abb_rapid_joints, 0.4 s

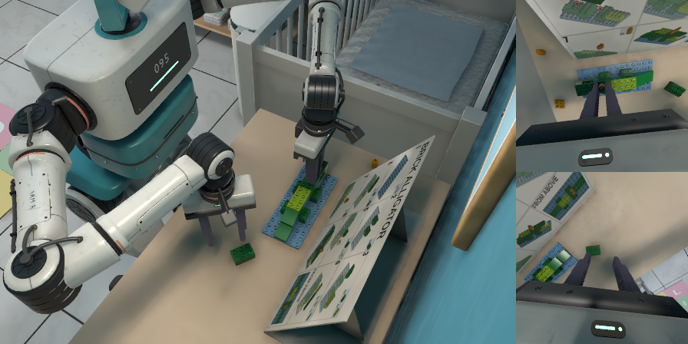R joints 96 48 -88 121 -84 94 -56, 380 -180 117, 1 0 -100, -78 -62 -1, 54. L joints 102 22 -105 93 101 -79 67, 465 69 80, 0 0 -100, -2 -100 0, 14. Torso joints 247. Base. Camera 699 -569 977, -31 52 -79, 88 47 -4
T_ROB_R: MoveAbsJ [95.5,48.4,-87.5,120.6,-83.7,93.6,-55.9], vmax, fine, tool0;
T_ROB_R: g_MoveTo 53.8;
T_ROB_L: MoveAbsJ [102.3,21.6,-104.9,92.5,101.5,-79.5,67.3], vmax, fine, tool0;
T_ROB_L: g_MoveTo 14.4;
Set_torso [247.1];
Set_base [0.0,0.0,0.0];

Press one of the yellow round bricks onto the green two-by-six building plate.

T_ROB_L: MoveAbsJ [101.6,21.5,-105.2,92.5,100.7,-78.8,67.4], vmax, fine, tool0;
T_ROB_L: g_MoveTo 0.5;
